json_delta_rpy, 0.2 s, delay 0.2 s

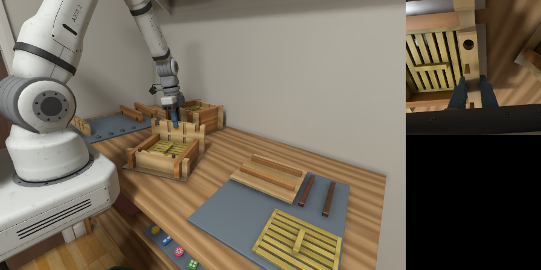R 502 64 120, 7 -14 -99, 91 42 0, 19. Base. Camera -15 -554 413, 68 62 -39, 68 -73 2

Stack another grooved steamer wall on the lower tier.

{"arm": {"grip": 0.31}}
